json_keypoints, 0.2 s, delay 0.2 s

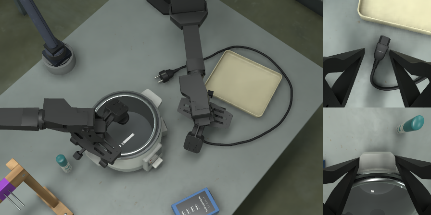R 374 -140 136, -1 -8 -100, -99 -13 2, 63. L 470 195 35, -17 39 -90, 91 41 1, 46. Camera 782 -265 1232, -32 28 -91, 70 72 -2
{"right": {"points": [375.3, -130.7, 256.1, 415.1, -134.7, 135.5, 332.6, -145.7, 137.4]}, "left": {"points": [490.7, 147.4, 143.5, 500.4, 208.3, 35.4, 440.0, 181.1, 34.9]}}

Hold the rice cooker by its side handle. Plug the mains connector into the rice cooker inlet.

{"right": {"points": [375.3, -130.7, 256.1, 412.7, -135.1, 135.6, 335.1, -145.3, 137.4]}, "left": {"points": [482.1, 149.9, 132.3, 505.7, 205.0, 23.2, 440.9, 192.5, 22.9]}}
